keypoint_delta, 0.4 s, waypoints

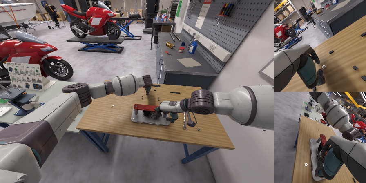R 171 524 301, 2 100 1, -79 1 62, 15, tips 25 33 133, 26 82 135, 9 55 93. L 104 649 659, 0 100 0, -11 0 -99, 13, tips 24 -35 133, 26 -81 135, 8 -54 93. Base. Camera 670, 0 70 72, 100 0 0

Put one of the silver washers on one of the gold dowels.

R489577494497500507497499489t500501499i500497499m500499500 L501499500501500507500500498t500500500i500499500m500500500 B500500500
